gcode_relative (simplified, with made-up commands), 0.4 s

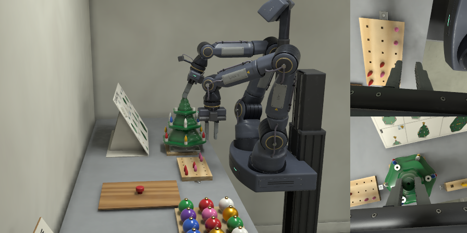R 390 -81 1113, 41 -5 -91, -13 -99 0, 21. L 306 154 985, 0 0 -100, -100 -1 0, 24. Base. Camera 605 1850 1524, -8 -96 -26, -100 9 0

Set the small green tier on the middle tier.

T1 G91 G1 X0.0 Y0.0 Z0.0 A0.0 B0.0 C0.0 S35.8
